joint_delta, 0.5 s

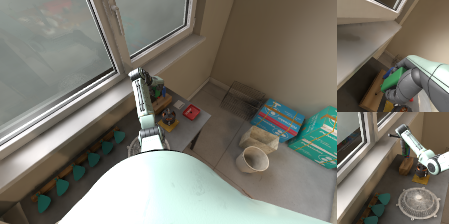R joints -7 35 73 -31 -87 53, 769 -9 214, -1 -1 -100, 64 -77 0, 35, tips 18 28 148, 31 82 150, 9 84 150, -14 52 67. Torso joints 766. Base. Head -8 56. Camera 101 -9 935, 56 -7 -83, -13 -99 0

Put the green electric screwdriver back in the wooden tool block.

R500487443496560536485t505538487i497481494m498481492r500501500 E499500
